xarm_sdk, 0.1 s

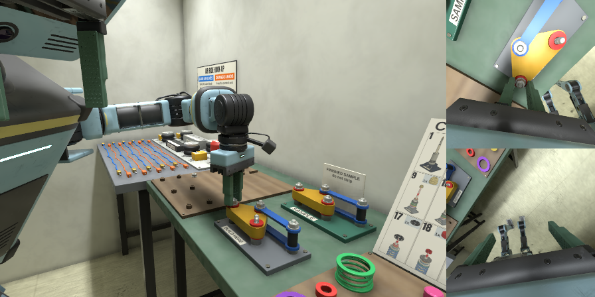R 398 -169 311, 0 0 -100, 0 -100 0, 110. L 523 214 64, 0 0 -100, -54 -84 0, 24. Base. Camera 558 -380 317, -9 97 -22, 100 9 -1
right.set_servo_cartesian([397.9, -168.6, 310.7, -179.9, 0.0, -0.2])
right.set_gripper_position(850)
left.set_servo_cartesian([523.4, 213.5, 64.4, 179.8, 0.1, -32.8])
left.set_gripper_position(187)
base.move(0.0, 0.0, 0.0)

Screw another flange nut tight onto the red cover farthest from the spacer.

right.set_servo_cartesian([398.1, -168.5, 310.6, -179.9, 0.0, -0.2])
left.set_servo_cartesian([523.6, 213.4, 64.5, 179.8, 0.1, -4.8])
base.move(-0.1, 0.1, 0.0)
